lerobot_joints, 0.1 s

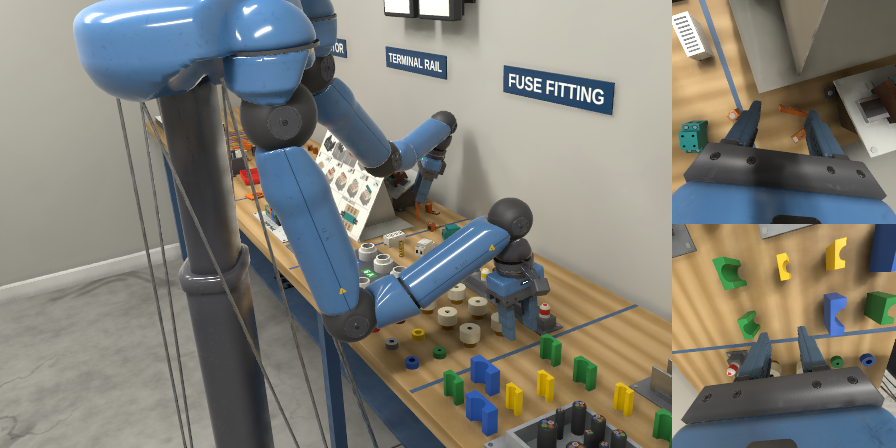R joints -17 7 112 0 -113 -101, 464 -97 961, 10 3 -99, -87 -48 -11, 39. L joints 56 37 62 -18 -109 -56, 325 685 948, -34 1 -94, -7 100 4, 62. Torso joints 752. Base. Camera 237 -1147 1623, -9 92 -38, 99 6 -8
{"right_j1.pos": -17.1, "right_j2.pos": 7.1, "right_j3.pos": 112.0, "right_j4.pos": 0.2, "right_j5.pos": -112.9, "right_j6.pos": -101.4, "right_grip.pos": 41, "left_j1.pos": 55.5, "left_j2.pos": 36.6, "left_j3.pos": 62.0, "left_j4.pos": -17.6, "left_j5.pos": -108.7, "left_j6.pos": -55.6, "left_grip.pos": 66, "t1.pos": 752.4, "forward.pos": 0.0, "left.pos": 0.0, "turn_left.pos": 0.0}

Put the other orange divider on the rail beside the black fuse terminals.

{"right_j1.pos": -17.0, "right_j2.pos": 7.1, "right_j3.pos": 112.0, "right_j4.pos": 0.2, "right_j5.pos": -112.9, "right_j6.pos": -101.5, "right_grip.pos": 41, "left_j1.pos": 57.4, "left_j2.pos": 39.8, "left_j3.pos": 56.5, "left_j4.pos": -18.6, "left_j5.pos": -106.9, "left_j6.pos": -60.8, "left_grip.pos": 66, "t1.pos": 752.4, "forward.pos": 0.0, "left.pos": 0.1, "turn_left.pos": 0.0}
